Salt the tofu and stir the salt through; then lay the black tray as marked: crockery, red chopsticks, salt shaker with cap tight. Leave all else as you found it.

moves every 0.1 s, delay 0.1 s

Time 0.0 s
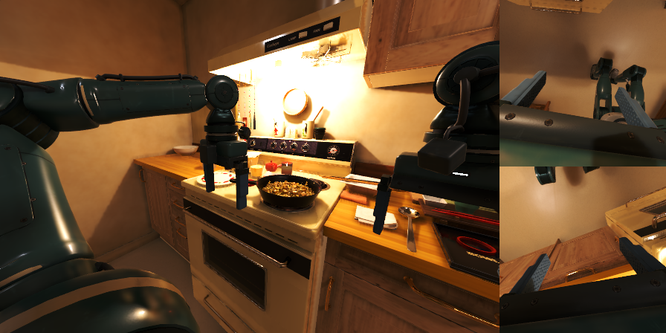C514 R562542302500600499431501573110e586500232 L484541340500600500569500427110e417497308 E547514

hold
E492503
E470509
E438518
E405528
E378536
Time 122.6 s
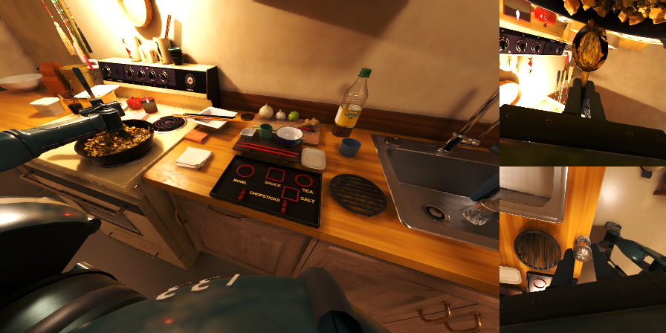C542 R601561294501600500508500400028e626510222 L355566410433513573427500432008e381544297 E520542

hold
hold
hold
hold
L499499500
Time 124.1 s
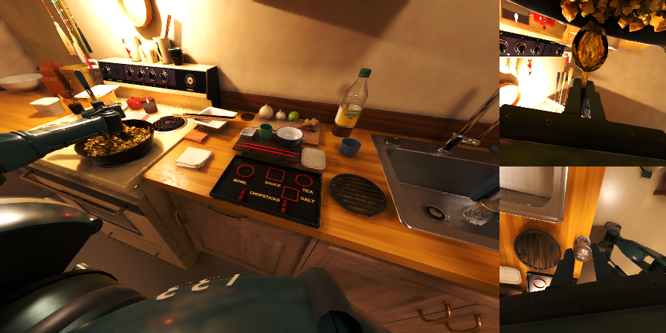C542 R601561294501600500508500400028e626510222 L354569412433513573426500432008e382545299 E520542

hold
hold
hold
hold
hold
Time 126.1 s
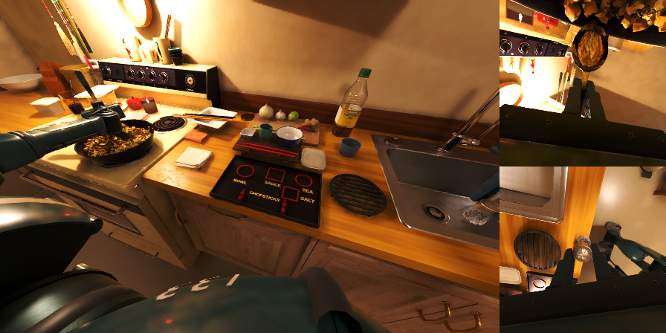C541 R601561294501600500508500400028e626510222 L354569412435512575424501435008e382545298 E520542

L501500503501505501500
L501500503501505501500
L502500503500505500500
L503500504501505500500
L503499504501505500500
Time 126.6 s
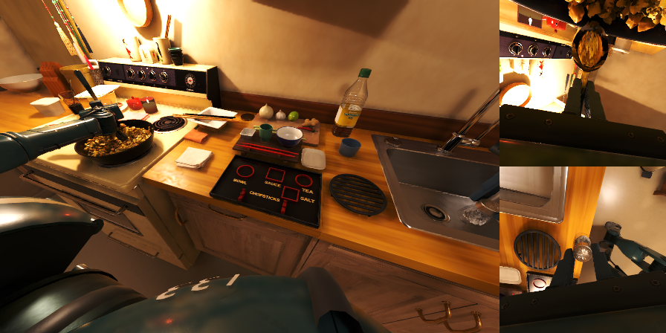C541 R601561294501600500508500400028e626510222 L355569413442513580419500441008e381544297 E520542

L502499504501504500500
L501498504501503500500
L501498504501503500500
L501498504
L499497503501501500500
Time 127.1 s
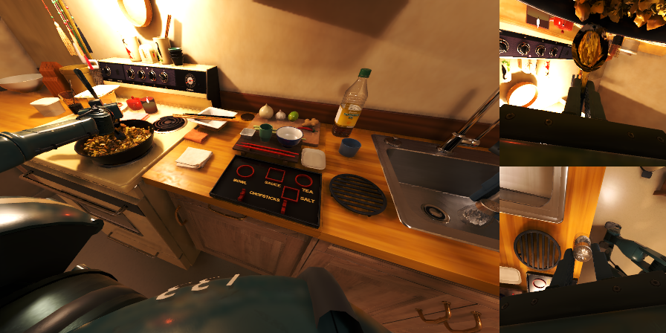C541 R601561294501600500508500400028e626510222 L356568415446513584416500446008e380544296 E520542

L499497503501501500500
L499497503
L499496502
L500496501
L501495499
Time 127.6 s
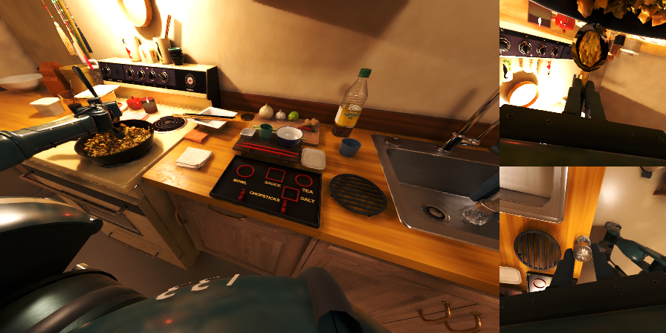C542 R601561294501600500508500400028e626510222 L356567415447513584415500447008e380544296 E520542

L503495494
L505496490
L504498493
hold
hold
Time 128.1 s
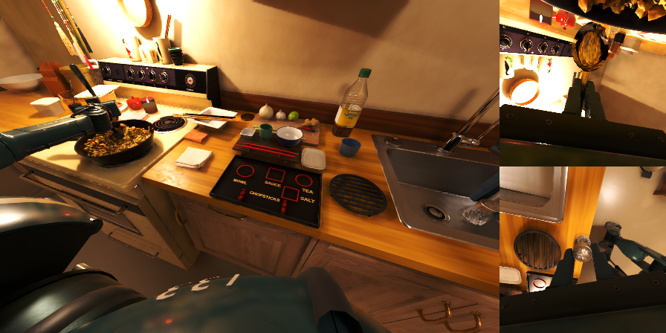C541 R601561294501600500508500400028e626510222 L357565413447512584415501447008e379543293 E520542

hold
hold
L496501494500501500500
L491502489499501500500
L487503486
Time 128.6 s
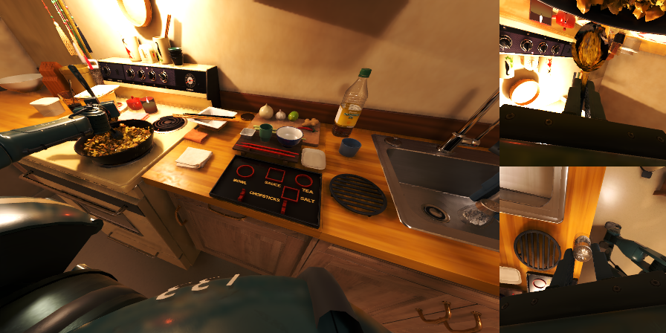C542 R601561294501600500508500400028e626510222 L357565412448512584415501447008e378542292 E520542

L489503486
L490504488499500500500
L491504492
L493505498
L495506502
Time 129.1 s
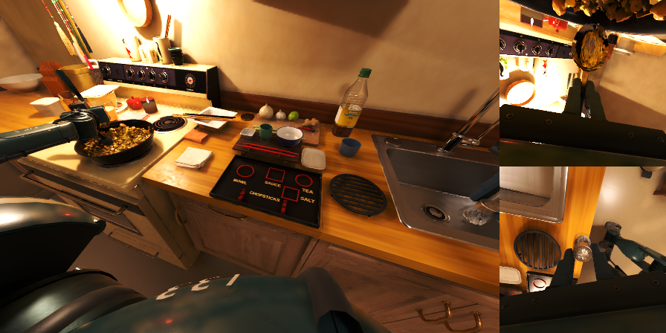C542 R601561294501600500508500400028e626510222 L351567405448514584415500448008e375540286 E520542

L497505504500502500500
L497502504500503500500
L498500504500503500500
L500499504500504500500
L502499504500504500500
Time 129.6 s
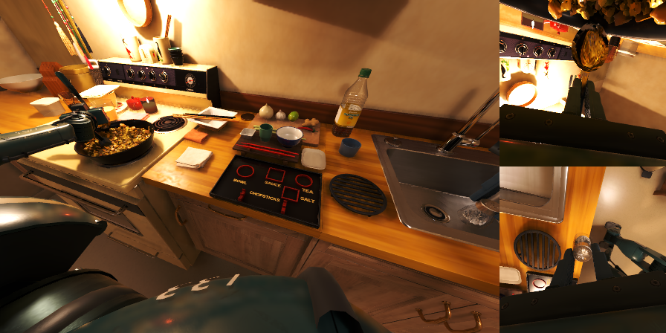C542 R601561294501600500508500400028e626510222 L349569407452514586413500451008e376541287 E520542

L501499503500503500500
L502500504500503500500
L502500504
L502499503501502500500
L502499503501502500500
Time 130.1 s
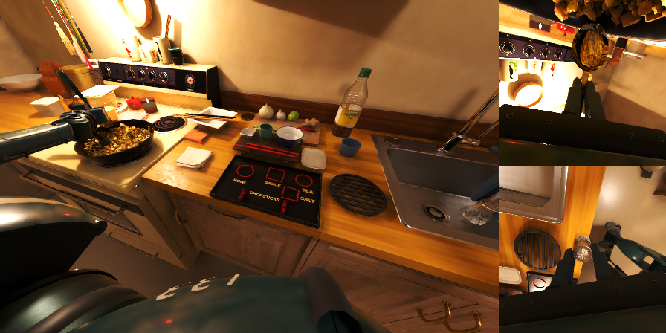C542 R601561294501600500508500400028e626510222 L350569409457514589410500456008e376541288 E520542

L501498503500502500500
L501498503500502500500
L501497503
L501497503
L500497503500501500500
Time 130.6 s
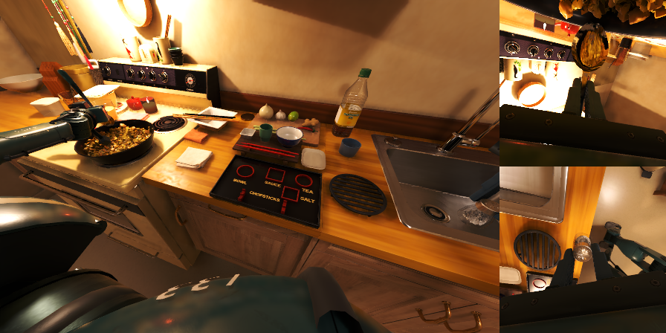C542 R601561294501600500508500400028e626510222 L351568411459514590409500459008e376541288 E520542

L500498503
L500498503501501501500
L500497503501501501500
L499496501
L501495499
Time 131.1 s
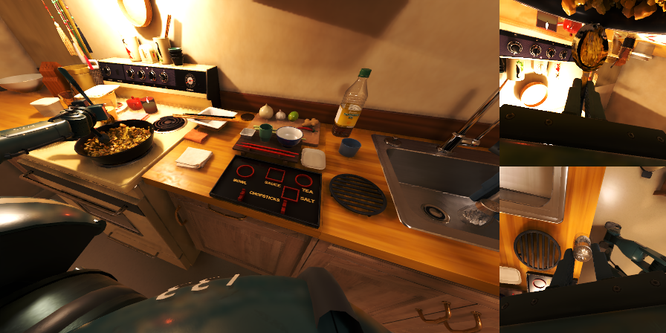C542 R601561294501600500508500400028e626510222 L351567412461514591408500461008e377541289 E520542

L505495495
L507495492
L504497494
hold
hold
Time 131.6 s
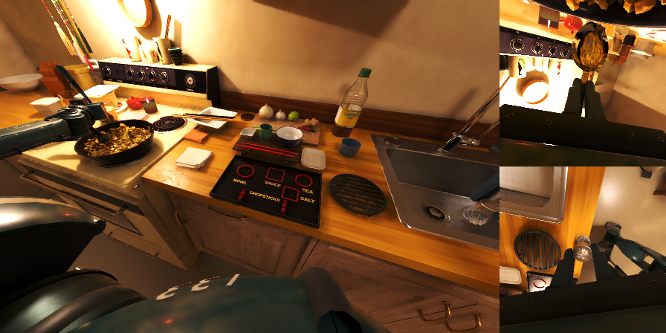C541 R601561294501600500508500400028e626510222 L353565409461514591408500460008e375540286 E520542

L496496498496495497500
L493491496492490494500
L492489496491488493500
L492491496491488493500
L492491495490488493500
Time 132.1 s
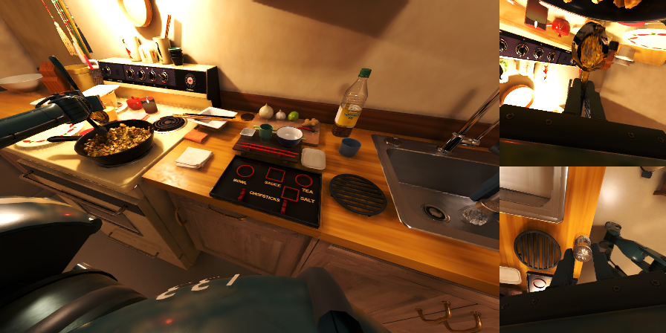C542 R601561294501600500508500400028e626510222 L350561408450526583415502448008e376540287 E520542

L492491495490488494500
L492491495491488494500
L492491495492489494500
L496494497495493496500
L499497499498497499500
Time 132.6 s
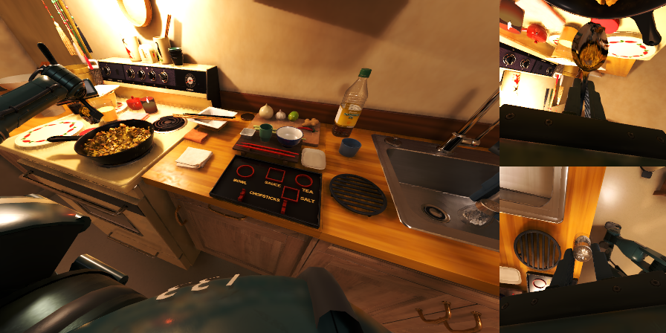C542 R601561294501600500508500400028e626510222 L346557406439544566427501432008e380540295 E520542

hold
hold
hold
L501504491504495502500
L503507483508489504500
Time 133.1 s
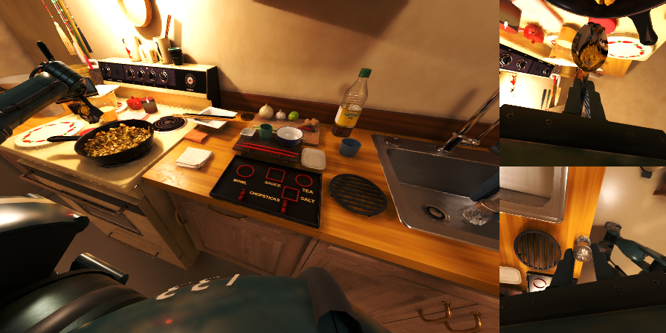C542 R601561294501600500508500400028e626510222 L345556405437545563429501429008e381540296 E520542

L505508480510487505500
L505508479510487504500
L505508480510488504500
L504509479510488505500
L505509480510487505500
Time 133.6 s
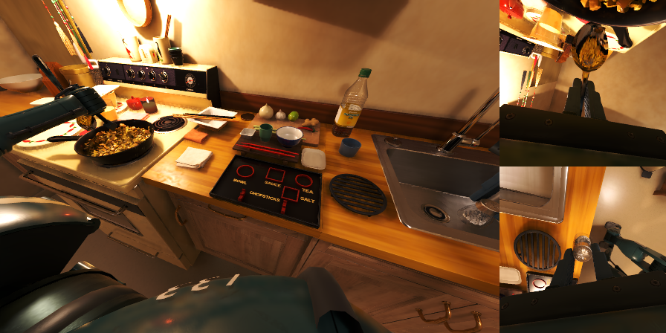C542 R601561294501600500508500400028e626510222 L348561394421528554447510416008e378541291 E520542

L505509481510488504500
L502511485507491503500
L498513489504494502500
L496514494
L495513497
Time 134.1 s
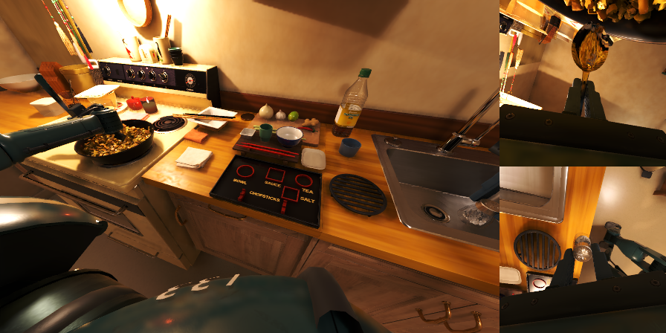C542 R601561294501600500508500400028e626510222 L349567386411517543460519410008e378542291 E520542

L497508499
hold
hold
hold
L499500500
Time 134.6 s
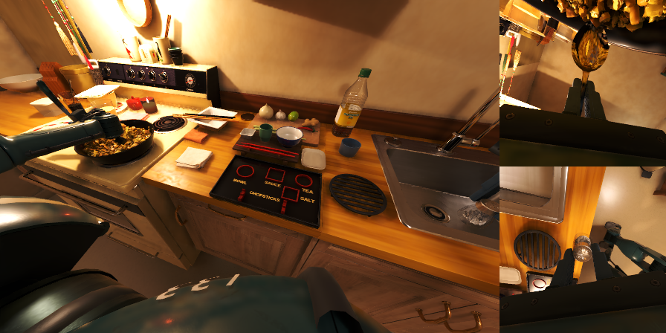C542 R601561294501600500508500400028e626510222 L348570386411517543460519410008e378542291 E520542

hold
L498500499
L497500499
L497500499
L497500499
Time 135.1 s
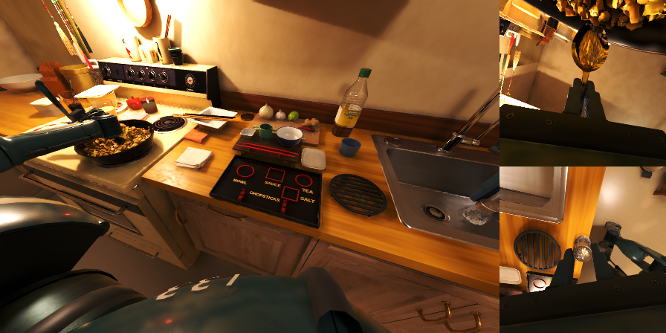C542 R601561294501600500508500400028e626510222 L347570385411517543460519410008e378542291 E520542

L497500500
L497500500
L497500499
L497500499
L497500499
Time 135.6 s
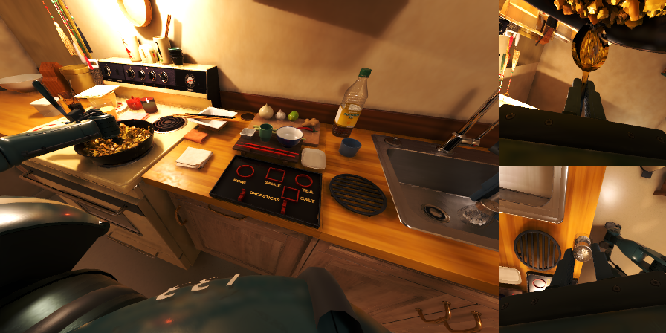C542 R601561294501600500508500400028e626510222 L346570385411517543460519410008e377542290 E520542

L497500499
L497500499
L496500499
L500500500
hold
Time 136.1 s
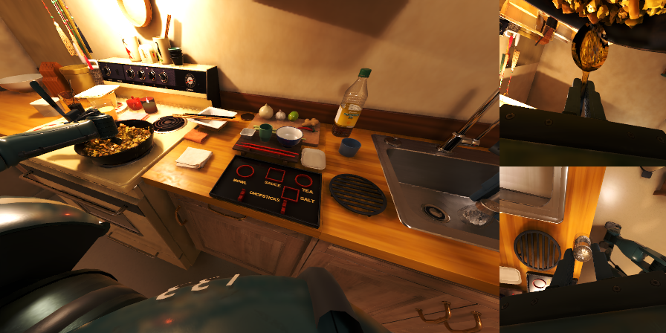C542 R601561294501600500508500400028e626510222 L345570385412518543460519410008e377542290 E520542

hold
hold
hold
hold
hold
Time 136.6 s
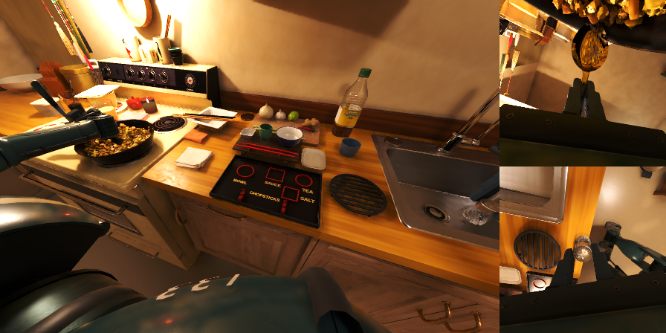C542 R601561294501600500508500400028e626510222 L345570385411518543460519410008e377542290 E520542

L499500500500500501500
L498500501500501501500
L497500502500503501500
L497500503500504501500
L497500503500504501500
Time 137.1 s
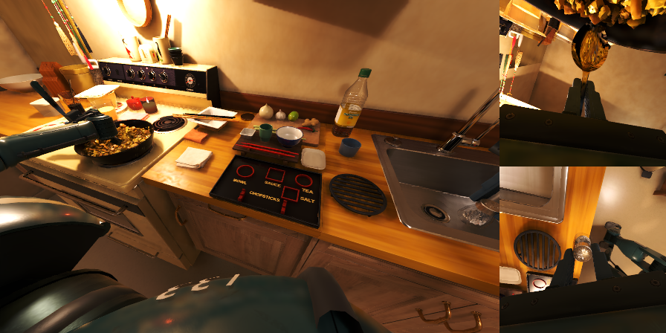C542 R601561294501600500508500400028e626510222 L345570385412517545458519411008e377542289 E520542

L497501503499504501500
L496500504500505501500
L496500504500505501500
L496500504500504500500
L497500504500505501500
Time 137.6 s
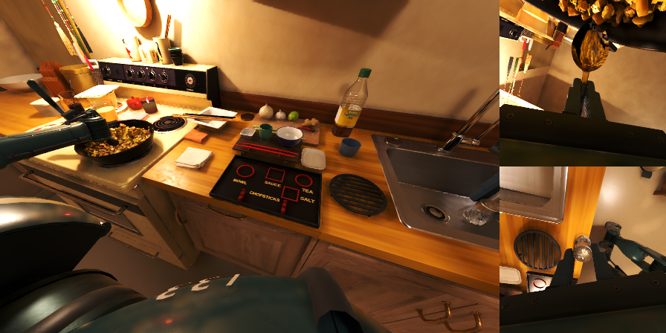C542 R601561294501600500508500400028e626510222 L344570387417517552450519415008e376541287 E520542

L497500504500505501500
L497500504500505501500
L497499504501504501500
L497499504501503501500
L497498504500503500500
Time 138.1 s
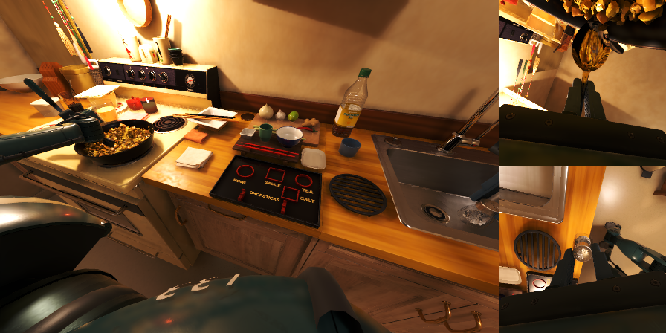C541 R601561294501600500508500400028e626510222 L342569389422517560443519420008e375540285 E520542

L497498503500503500500
L497498502
L497498502501501501500
L497497502500501501500
L497497501500501501500
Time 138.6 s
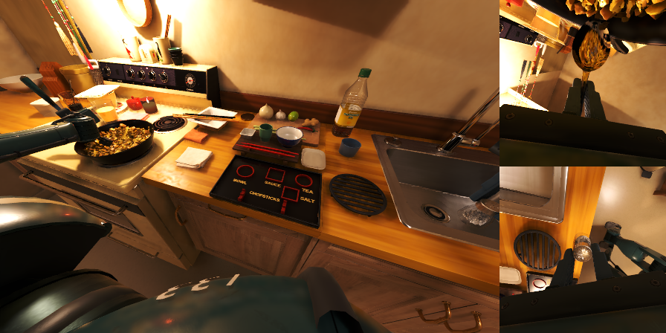C542 R601561294501600500508500400028e626510222 L341569390424517563440519422008e374539284 E520542

hold
L499498501501501501500
L500497501
L502496500
L506495500500500500500
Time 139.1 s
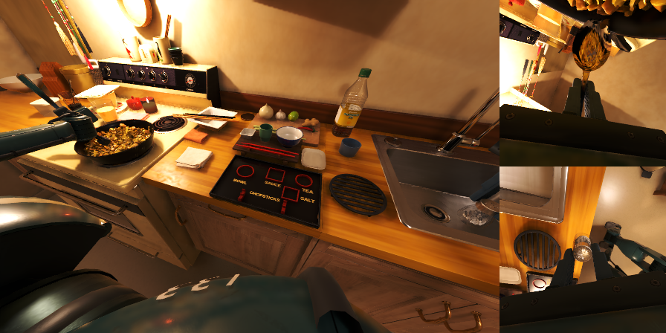C542 R601561294501600500508500400028e626510222 L341567391425517564439518423008e374539283 E520542

L509494502499500500500
L507490510494502498500
L505487519488505496500
L502486522485507495500
L503487523485507495500
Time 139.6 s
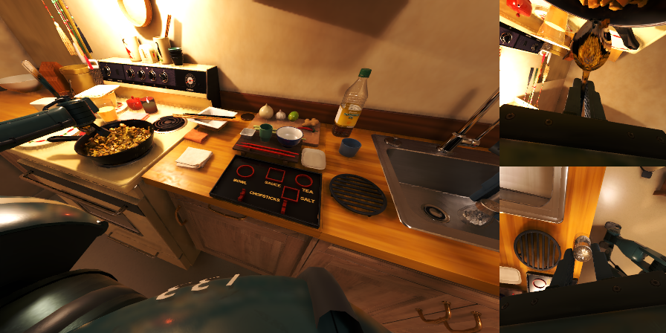C542 R601561294501600500508500400028e626510222 L344562396429527564436511424008e375539285 E520542

L503486522485507496500
L504487521486507496500
L503492512492504498500
L501497504
hold
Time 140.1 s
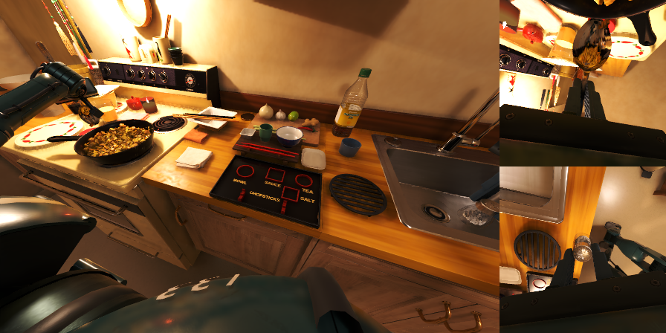C542 R601561294501600500508500400028e626510222 L345556406437545563429500429008e380541296 E520542

L499500499500500500500
hold
hold
hold
hold
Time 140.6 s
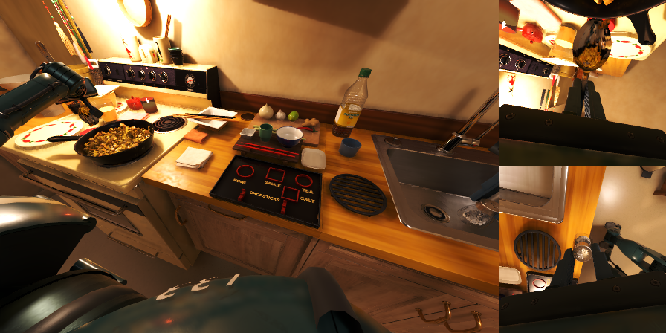C542 R601561294501600500508500400028e626510222 L345556405437545563429500429008e381541296 E520542

hold
hold
hold
hold
hold
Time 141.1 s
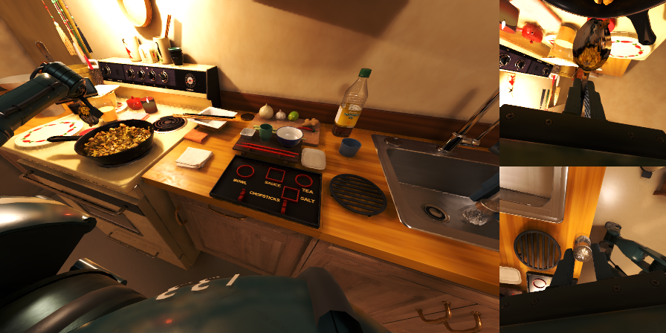C542 R601561294501600500508500400028e626510222 L345556405437545563429500429008e381541296 E520542

hold
hold
hold
hold
hold
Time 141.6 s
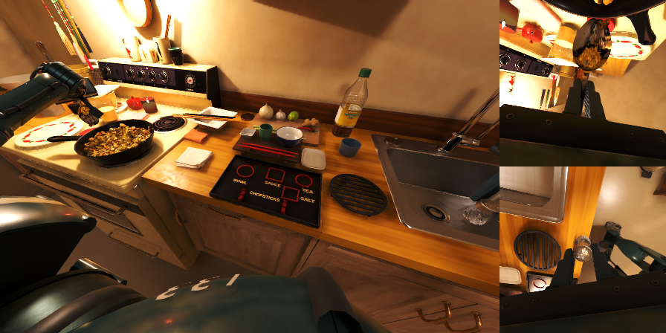C542 R601561294501600500508500400028e626510222 L345556405437545563429500429008e381541296 E520542

hold
hold
hold
hold
L502503489503497504500
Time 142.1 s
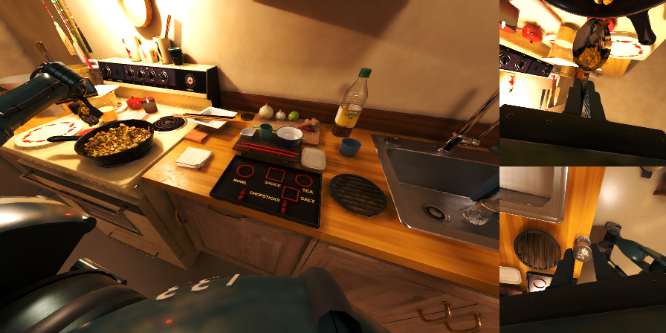C542 R601561294501600500508500400028e626510222 L345556405437545563429500429008e381541296 E520542

L504507478507494508500
L504509474509493510500
L504510474508493509500
L505511474508492509500
L504511475508492509500
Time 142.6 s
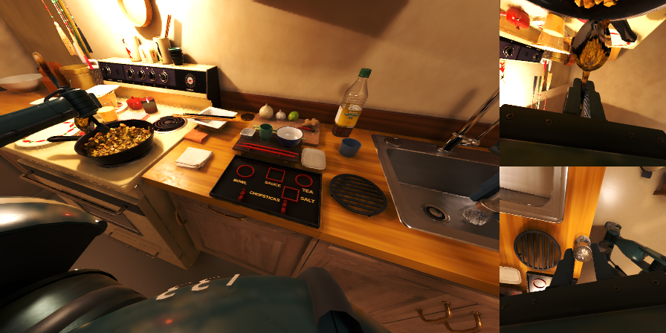C542 R601561294501600500508500400028e626510222 L347561394425528560437500422008e376540287 E520542

L502511481506495507500
L499512489503497504500
L497513495
L497513498
L498508499
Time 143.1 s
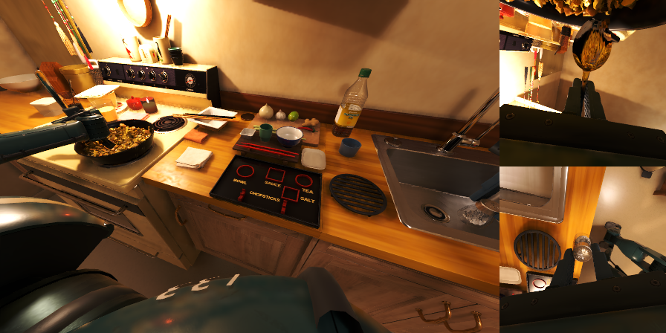C542 R601561294501600500508500400028e626510222 L347567386419517556443501418008e375539284 E520542

hold
hold
hold
hold
hold
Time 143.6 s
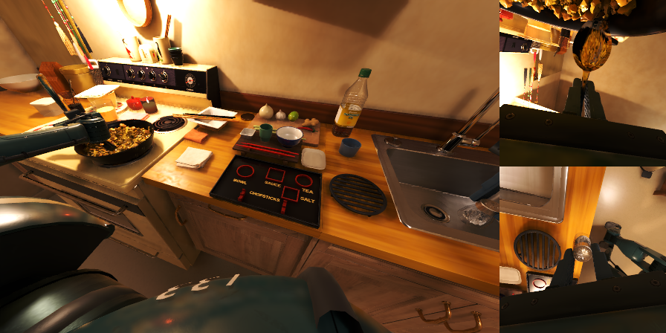C542 R601561294501600500508500400028e626510222 L347569386419517556443500418008e375539285 E520542

L499500500
hold
L499500499
L499500499
L498500499
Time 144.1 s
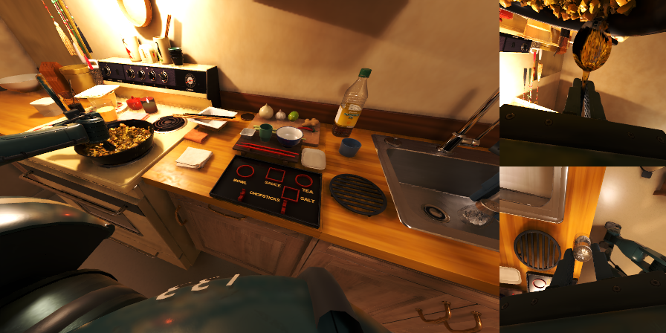C542 R601561294501600500508500400028e626510222 L346569386419517556443501418008e375539284 E520542

hold
hold
L498500500
L498500499
L498500499
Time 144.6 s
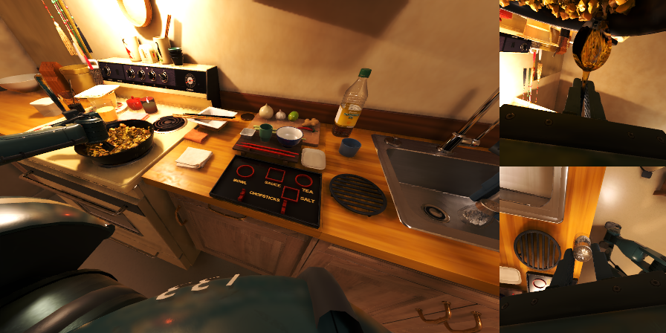C542 R601561294501600500508500400028e626510222 L346569386419517557443501418008e375539284 E520542

L500500500
hold
hold
hold
hold
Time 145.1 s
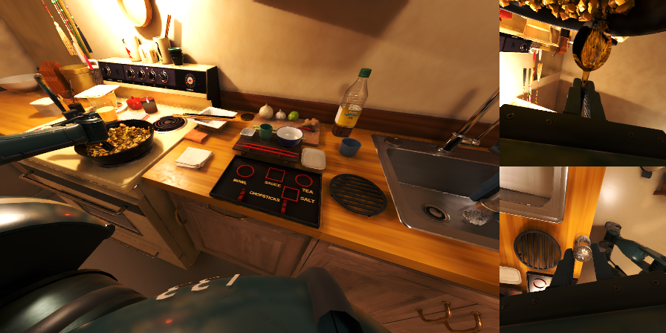C542 R601561294501600500508500400028e626510222 L346569386419517557443501418008e374539284 E520542

hold
L500500500500501500500
L499500500500502500500
L498500501500503501500
L498500503500504501500
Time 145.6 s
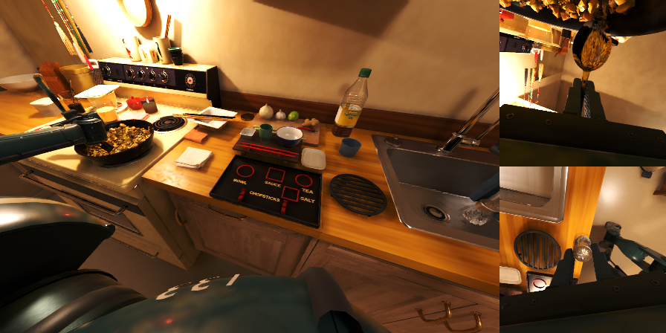C542 R601561294501600500508500400028e626510222 L346569386421517558441501419008e374539283 E520542

L498500504500504500500
L498500503500504500500
L498500503500505500500
L498500504500505501500
L498499504500504501500
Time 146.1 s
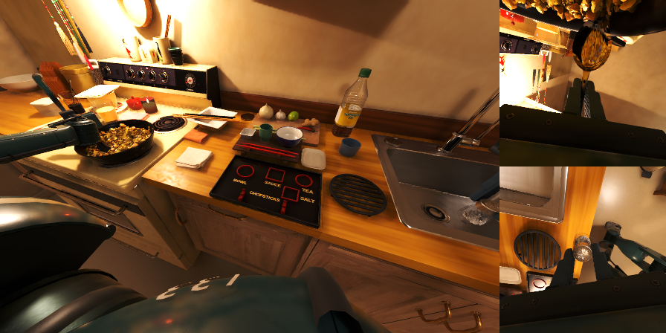C542 R601561294501600500508500400028e626510222 L345569388426517565434501425008e374537282 E520542

L499500504500504500500
L498500504500505500500
L498500504500505501500
L498499504500505501500
L497499503500504500500
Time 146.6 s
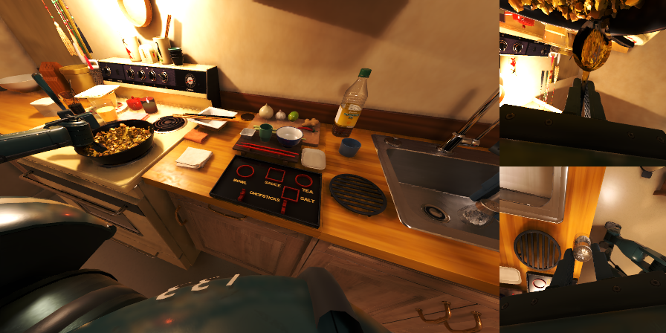C542 R601561294501600500508500400028e626510222 L344569390431517570429500430008e373537280 E520542

L497499503500504500500
L498499503501504501500
L498499503501503501500
L497498503500502500500
L497498502500502500500
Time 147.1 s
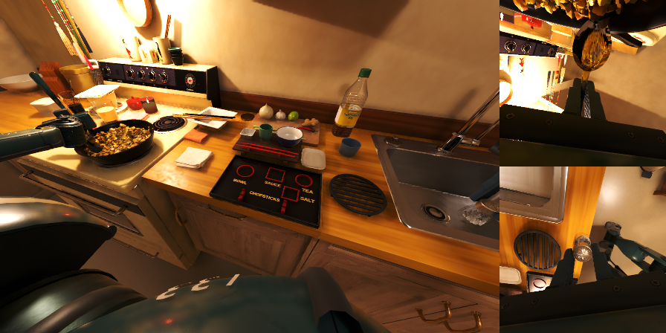C542 R601561294501600500508500400028e626510222 L343568391437517576423501436008e373536279 E520542

L497498502500502501500
L498498502500502501500
L498498501
L499498501500501500500
L499497501500502500500
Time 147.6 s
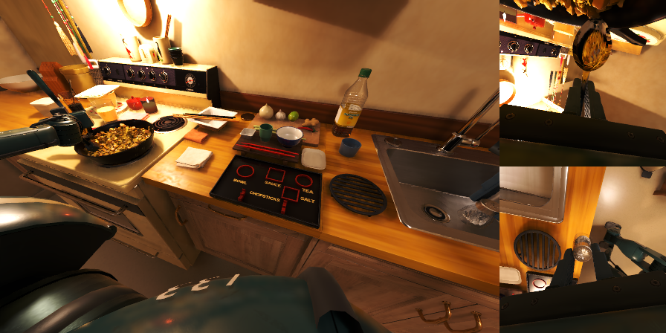C542 R601561294501600500508500400028e626510222 L342567392439517577421500438008e373535278 E520542

L500496501
L502495500
L507495500
L509494502500499500500
L506491509496497497500
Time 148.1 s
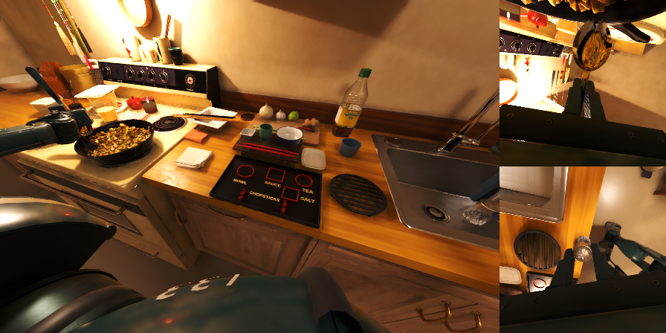C542 R601561294501600500508500400028e626510222 L344565392440517578421500439008e372535277 E520542

L503489516492496493500
L501488519490495491500
L501487520490495491500
L501487519489495491500
L502489517490495492500
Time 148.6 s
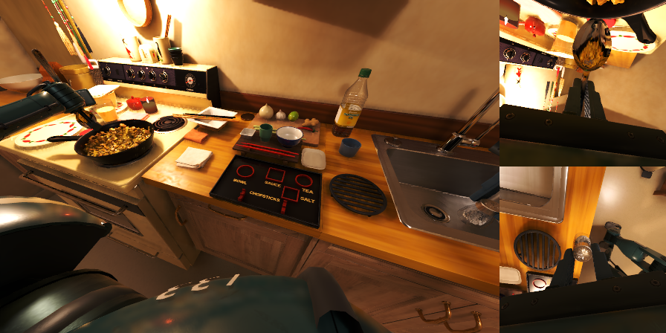C542 R601561294501600500508500400028e626510222 L345559402437537569426501432008e376539287 E520542

L502493511494497495500
hold
hold
hold
hold
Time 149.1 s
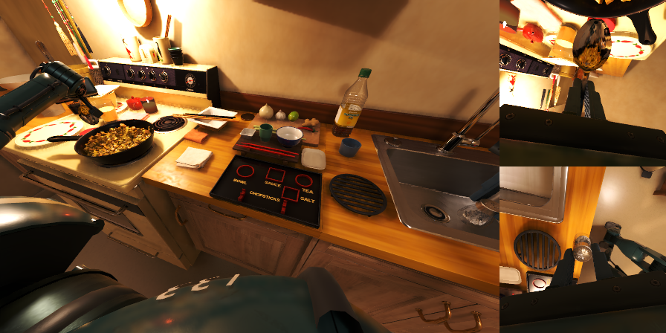C541 R601561294501600500508500400028e626510222 L345556406437545563429500430008e381542296 E520542

L504498496501496494500
L508495491502491488500
L510493489503489485500
L510494489503489485500
L510496489503489485500
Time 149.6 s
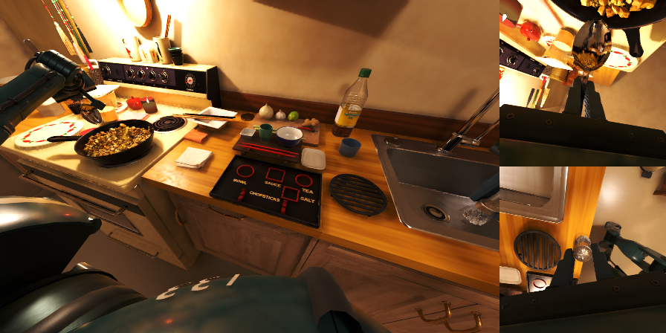C542 R601561294501600500508500400028e626510222 L348554402438554557440514421008e381542297 E520542

L510497489503489485500
L510498489502489486500
L511500488502489486500
L511501488503489486500
L511502487503490486500
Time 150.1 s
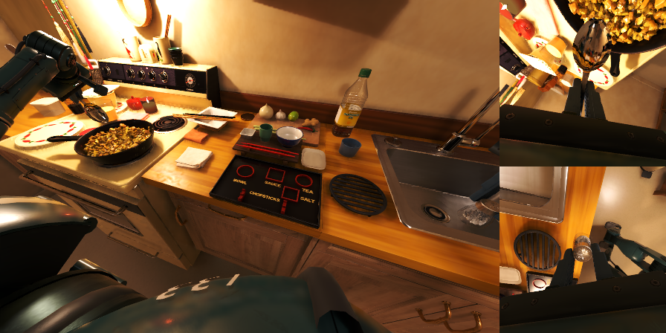C542 R601561294501600500508500400028e626510222 L354553396444568548464532412008e382541299 E520542

L512502487503490486500
L513503487502489485500
L514504487502489485500
L515505487503489485500
L515506487503489486500
